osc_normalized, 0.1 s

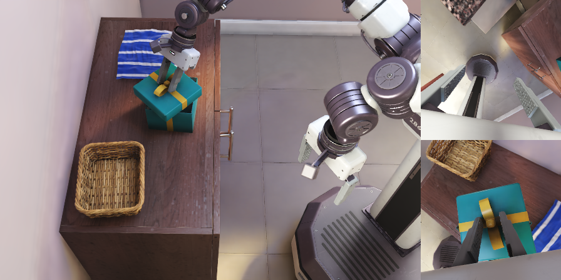R 530 -559 935, 49 13 -86, 25 -97 0, 34. L 443 -44 1130, 0 0 -100, 0 -100 0, 104. Camera 883 216 1975, -30 -45 -84, -84 54 1

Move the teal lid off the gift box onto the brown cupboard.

[0.000, 0.000, 0.000, 0.000, 0.000, 0.000, 0.79, 0.000, 0.000, 0.000, 0.000, 0.000, 0.000, -1.00]
